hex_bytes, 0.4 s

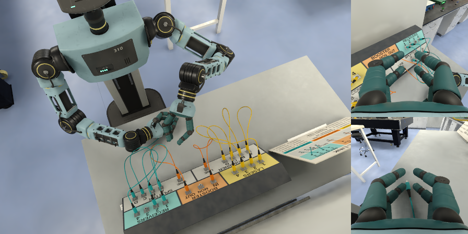R -43 1022 424, 75 32 58, 61 0 -79, 14, tips 19 -15 131, 19 15 131, -19 15 131, -19 -15 131. L -23 775 252, -26 50 -83, -95 0 30, 20, tips 19 18 131, 19 -18 131, -19 -18 131, -19 18 131. Base. Camera 1075, -3 92 39, 100 3 0

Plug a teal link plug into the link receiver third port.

72A7F585F800800800DF8800800800800800800800800800800800800800800800800800800D2E800800800800800800800800800800800800800800800
